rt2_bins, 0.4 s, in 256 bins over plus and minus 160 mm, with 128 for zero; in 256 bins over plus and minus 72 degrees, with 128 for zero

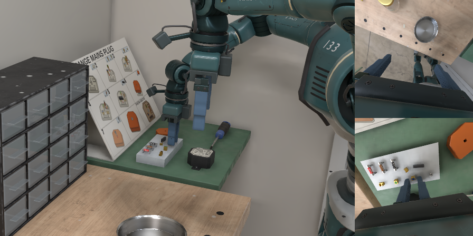R 478 -332 43, 1 0 -100, -17 -99 0, 19. L 364 262 341, 0 0 -100, 0 -100 0, 110. Base. Camera 304 1292 694, 10 -94 -34, -99 -13 7

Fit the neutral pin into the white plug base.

0 128 128 127 128 128 128 211 128 128 128 128 128 128 0 128 128 128
